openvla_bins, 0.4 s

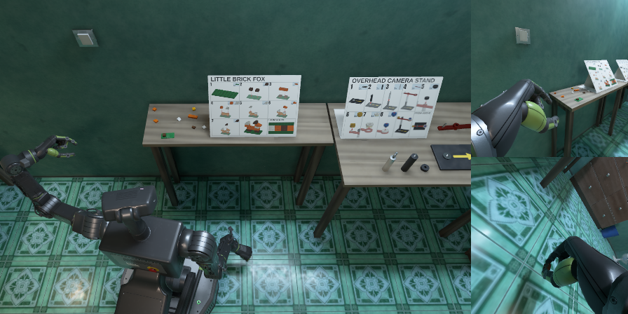R 57 598 2006, 0 72 70, 100 0 0, 3, tips 15 34 124, 16 60 125, 6 45 63, -10 43 56, -22 42 51. L -684 -35 1410, 76 18 63, -18 98 -7, 16, tips 15 -25 125, 15 -69 126, 6 -43 74, -10 -40 66, -21 -39 59. Base. Camera 2108, 0 -55 -84

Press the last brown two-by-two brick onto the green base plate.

128 113 104 128 128 128 0 128 128 128 128 128 128 128 128 128 128 128 128 128 128 128 128 112 104 128 128 128 44 128 128 128 128 128 128 128 128 128 128 128 128 128 128 128 128 128 128
